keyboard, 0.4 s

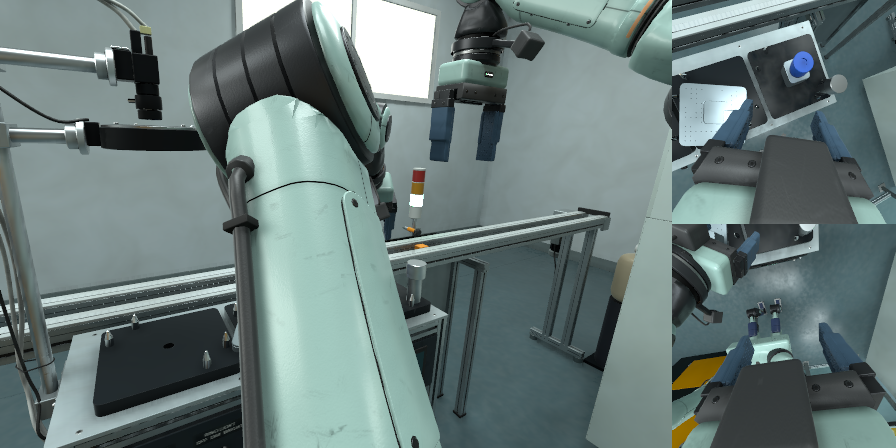R 195 19 525, 0 100 0, 86 0 51, 94. L 56 175 620, 7 85 52, 100 -8 -1, 84. Camera 1233, 1 25 97, 100 -3 0

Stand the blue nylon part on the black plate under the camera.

L> d26 f30 w72 i11 e9 j2 x3
